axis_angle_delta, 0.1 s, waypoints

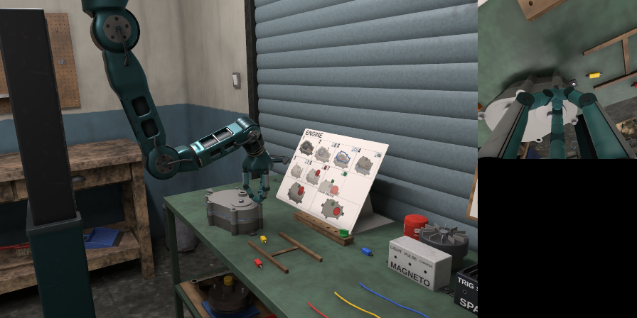R 472 19 105, -1 -1 -100, -82 -58 1, 0, tips 0 -7 153, 4 2 151, -6 4 152. Base. Camera -109 -996 520, 44 87 -24, 89 -46 -5

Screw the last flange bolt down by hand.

position: -0.2 0.1 -0.2; rotation: -0.01 -0.03 -1.00 17.0; gripper: 2.5; thumb: 0.0 2.2 -1.3; index: -2.5 -1.5 -1.9; middle: 2.7 -1.5 -2.1
